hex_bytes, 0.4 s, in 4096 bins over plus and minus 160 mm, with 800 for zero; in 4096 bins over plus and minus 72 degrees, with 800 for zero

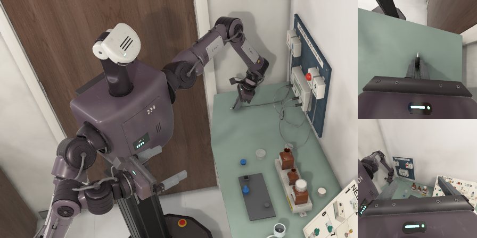R -147 849 708, 81 16 57, 58 -3 -81, 110. L 86 1388 1470, -44 90 -3, -6 0 100, 11. Base. Camera 1407, -10 70 71, 99 14 0

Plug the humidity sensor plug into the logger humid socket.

8007FF7FA80080080000082E7734B86AF7A7ADAFFF800800800
